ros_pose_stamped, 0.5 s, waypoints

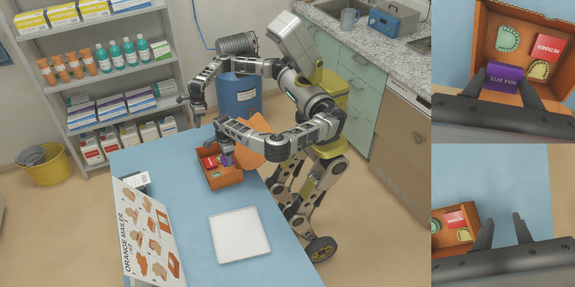R 506 -206 142, 17 0 -99, 0 -100 0, 35. L 444 53 103, 0 0 -100, 1 -100 0, 59. Base. Camera 708 1111 1165, -16 -73 -66, -95 30 -11
right_pose: {position: {x: 0.5055, y: -0.2055, z: 0.1420}, orientation: {x: 0.996, y: 0.000, z: 0.086, w: 0.000}}
right_gripper: {position: 0.0353}
left_pose: {position: {x: 0.4442, y: 0.0530, z: 0.1029}, orientation: {x: 1.000, y: 0.003, z: 0.000, w: 0.001}}
left_gripper: {position: 0.0589}
base: {forward: 0.0000, left: 0.0000, turn_left: 0.000}

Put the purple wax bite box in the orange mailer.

right_pose: {position: {x: 0.5057, y: -0.2053, z: 0.1419}, orientation: {x: 0.996, y: 0.000, z: 0.086, w: 0.000}}
left_pose: {position: {x: 0.4450, y: 0.0526, z: 0.0295}, orientation: {x: 1.000, y: 0.003, z: 0.000, w: 0.001}}
left_gripper: {position: 0.0562}
base: {forward: -0.0001, left: 0.0000, turn_left: 0.000}
